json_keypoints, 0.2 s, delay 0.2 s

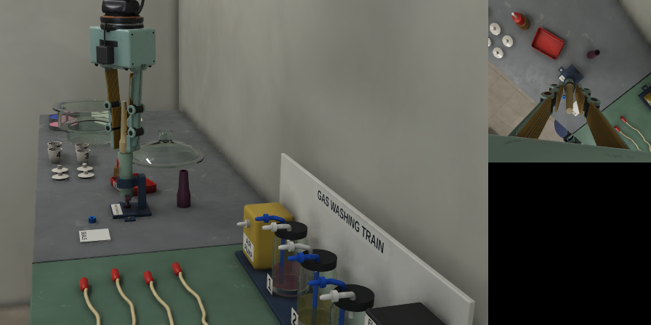R 560 -466 170, 0 0 -100, -78 -62 0, 33. Camera -846 -320 526, 92 -27 -28, -28 -96 2
{"arm": {"points": [559.9, -466.7, 290.5, 580.6, -449.8, 170.5, 538.8, -483.1, 170.5]}}

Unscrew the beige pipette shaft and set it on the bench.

{"arm": {"points": [559.8, -466.7, 290.5, 585.0, -457.6, 170.5, 534.5, -475.3, 170.5]}}
